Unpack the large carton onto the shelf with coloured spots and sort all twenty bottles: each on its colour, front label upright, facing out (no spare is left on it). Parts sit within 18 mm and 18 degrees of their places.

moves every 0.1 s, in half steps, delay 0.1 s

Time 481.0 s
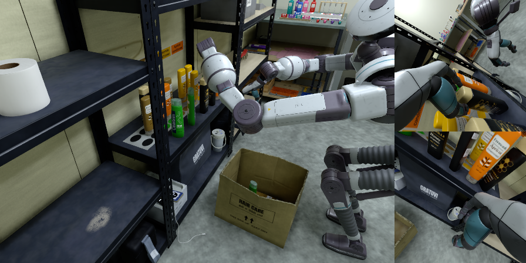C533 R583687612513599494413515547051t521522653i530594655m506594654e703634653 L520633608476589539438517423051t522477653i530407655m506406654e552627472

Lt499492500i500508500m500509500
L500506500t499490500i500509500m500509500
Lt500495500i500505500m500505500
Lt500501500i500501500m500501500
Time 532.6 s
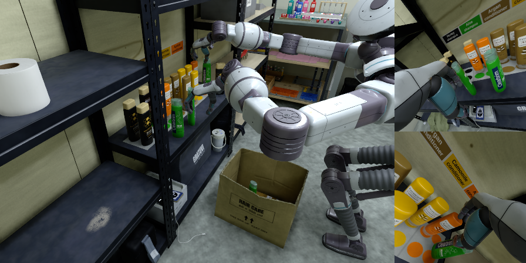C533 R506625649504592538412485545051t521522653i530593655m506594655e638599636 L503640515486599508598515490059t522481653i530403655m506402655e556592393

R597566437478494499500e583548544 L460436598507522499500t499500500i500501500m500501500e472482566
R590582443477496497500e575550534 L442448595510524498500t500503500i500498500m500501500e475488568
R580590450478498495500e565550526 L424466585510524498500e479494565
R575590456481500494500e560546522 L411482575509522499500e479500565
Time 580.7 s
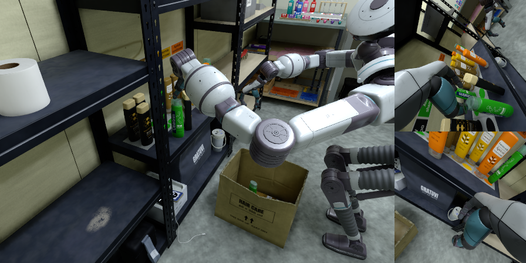C533 R583687612513599493413515546051t521522653i530593655m506594655e703627656 L476623522460589522479515403047t521475653i530408654m506408654e554608402

L492500488503492497500
hold
L500500500500500500500
hold
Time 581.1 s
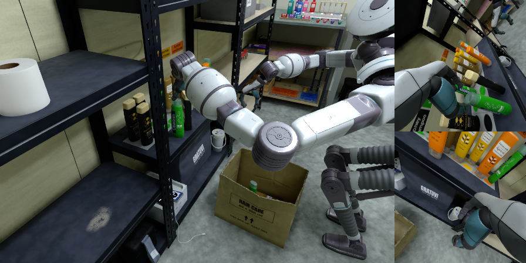C533 R583687612513599493413515546051t521522653i530593655m506594655e703627656 L475624520461589522485517403047t521475653i530408654m506408654e555609398

L500504500
L501522498500498500500
L503542499500494500500
L501550498
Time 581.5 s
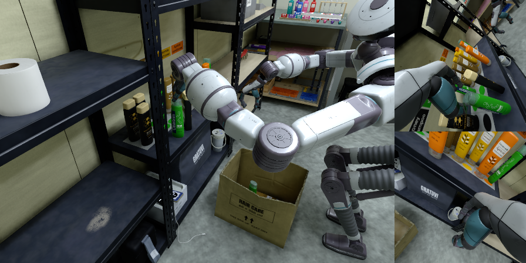C533 R583687612513599493413515546051t521522653i530593655m506594655e703627656 L475626520460589521486517402047t521475653i530408654m506408654e556609398

L498544499t500499500i500501500m500501500
L500534500t500496500i500504500m500504500e504506495
L502526501t500494500i500506500m500506500
L500512500t500491500i500508500m500508500
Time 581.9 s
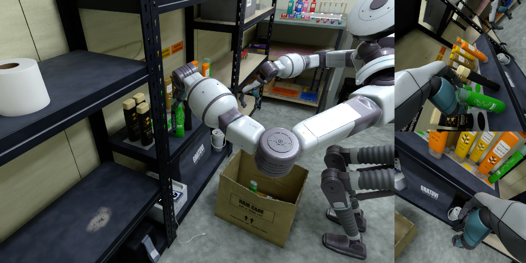C533 R583687612513599493413515546051t521522653i530593655m506594655e703627656 L475635520460589521488517402042t522473653i530411654m506411654e557613396

L500506500t500490500i500510500m500510500
Lt500502500i499500500m500499500
Lt500494498i499504498m500501499
Lt502480494i499511496m500505497
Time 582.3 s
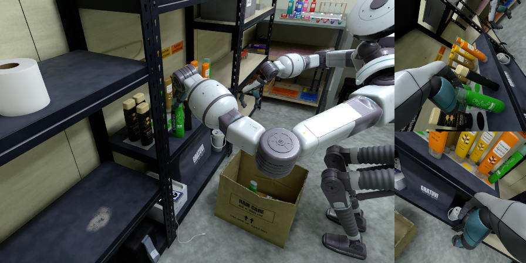C533 R583687612513599493413515546051t521522653i530593655m506594655e703627656 L475636520460589521488517402031t521468653i530417655m506416654e557613396

Lt503466489i500522493m501512496
Lt503469490
L500498500
L499488502m500511497
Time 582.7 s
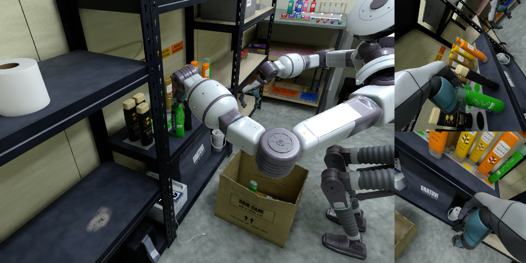C533 R583687612513599493413515546051t521522653i530593655m506594655e703627656 L475636520460589521488517402025t521464652i530419654m506418653e557613396

L497478503500496500500
L488474512500488500500m500510497
L477478523500480500500
L462484538497468501500
